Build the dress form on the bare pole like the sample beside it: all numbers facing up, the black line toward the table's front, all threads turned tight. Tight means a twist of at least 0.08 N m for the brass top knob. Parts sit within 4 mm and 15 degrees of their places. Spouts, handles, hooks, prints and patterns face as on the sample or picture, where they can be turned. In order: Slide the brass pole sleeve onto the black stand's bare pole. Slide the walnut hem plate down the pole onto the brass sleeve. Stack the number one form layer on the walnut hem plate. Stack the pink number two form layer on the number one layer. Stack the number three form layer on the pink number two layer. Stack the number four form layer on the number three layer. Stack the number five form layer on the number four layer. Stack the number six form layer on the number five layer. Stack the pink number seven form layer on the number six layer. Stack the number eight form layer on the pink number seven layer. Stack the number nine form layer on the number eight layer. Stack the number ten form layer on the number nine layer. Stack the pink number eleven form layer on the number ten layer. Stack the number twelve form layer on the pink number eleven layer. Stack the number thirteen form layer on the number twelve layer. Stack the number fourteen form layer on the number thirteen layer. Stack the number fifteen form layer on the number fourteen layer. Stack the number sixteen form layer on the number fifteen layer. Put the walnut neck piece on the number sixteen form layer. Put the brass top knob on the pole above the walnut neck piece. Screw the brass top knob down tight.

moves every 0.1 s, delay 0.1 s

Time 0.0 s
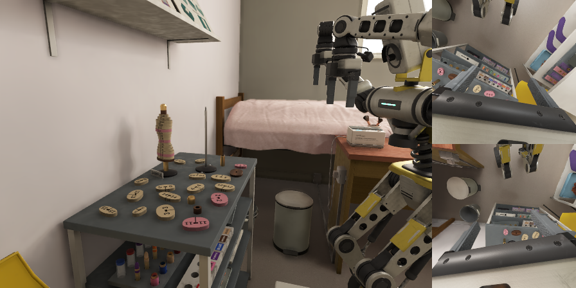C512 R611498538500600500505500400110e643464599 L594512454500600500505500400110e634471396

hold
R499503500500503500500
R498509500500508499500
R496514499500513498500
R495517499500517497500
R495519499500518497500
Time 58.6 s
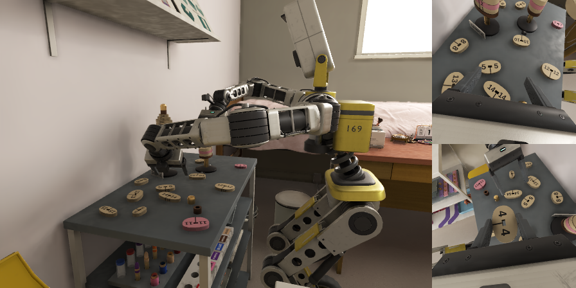C512 R490547498471571436409500542050e548501591 L462572470507571570599500490093e518520393

R501455524500496500500
R499456525500496500500
R498458529500497500500
R497461532500497500500
R495470537500496499500
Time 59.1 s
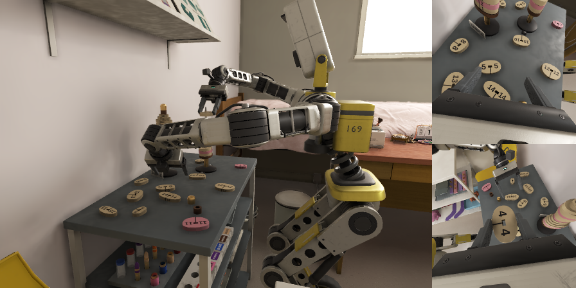C512 R490523512475571434406499535050e556496597 L462572470507571570599500490093e518520393

R494480541500497499500
R494492543500497500500
R496502542500497500500
R497507534500498500500
R499508524e508504508
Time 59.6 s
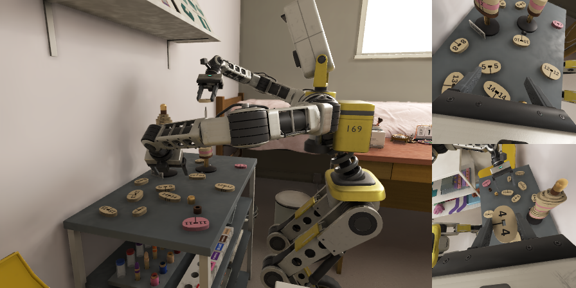C512 R488514533480571432404500529050e560498601 L462572470507571570599500490093e518520393

R500506512
hold
hold
hold
R501503498500499500500 L495504509500494500500
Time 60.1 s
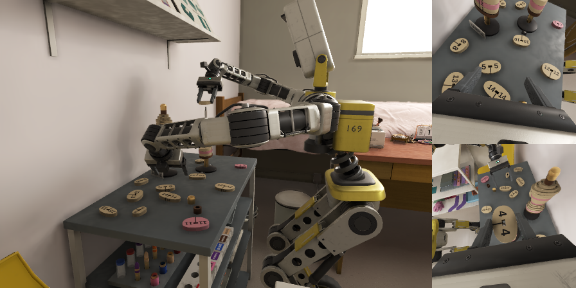C512 R487516540480571432404500528050e562499603 L462572470507571570599500490093e518520393

R502506497 L489509518500489500500
R501508498500499500500 L484512524500485500500
R500508499 L482512526500483500500
R500509500 L485510522500485500500
R500511500 L488507516500489501500
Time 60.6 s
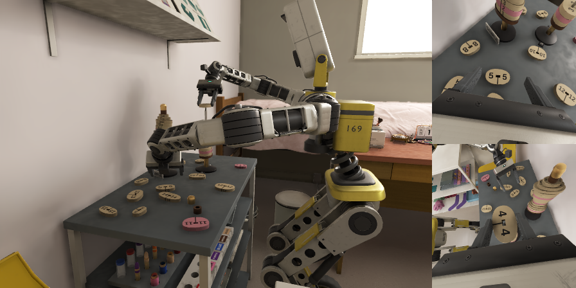C512 R488520539481571432404500527050e562501604 L454578481490571570599499515093e514520399

R500513500 L493503509500494501500
R500515500
R500521501
R500529500
R500539500
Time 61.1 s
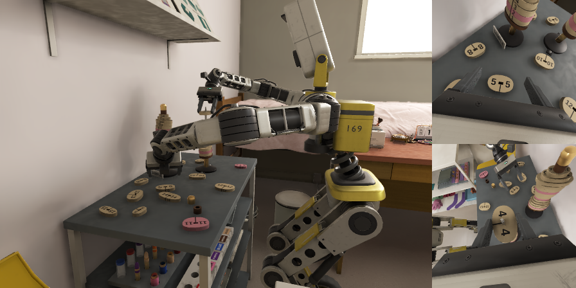C512 R488529539481571432404500527050e562505605 L452579483485571569598500521093e513520400

R500547501
R501550501e502518504
R500548500
R500542500
R500535500
